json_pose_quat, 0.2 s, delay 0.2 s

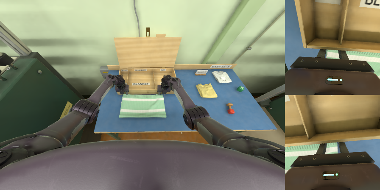R 617 -183 37, 8 0 -100, 0 -100 0, 39. L 618 171 38, 9 0 -100, 0 -100 0, 38. Base. Head 0 57. Camera 128 0 785, 54 0 -84, 0 -100 0
{"right": {"position": [0.617, -0.183, 0.037], "rotation": [0.001, -0.999, -0.002, -0.040], "gripper": 0.039}, "left": {"position": [0.618, 0.171, 0.038], "rotation": [0.001, 0.999, 0.002, 0.044], "gripper": 0.038}, "base": [0.000, 0.000, 0.000], "head": [-0.001, 1.000]}

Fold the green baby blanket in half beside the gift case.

{"right": {"position": [0.615, -0.182, 0.037]}, "left": {"position": [0.617, 0.171, 0.037]}}
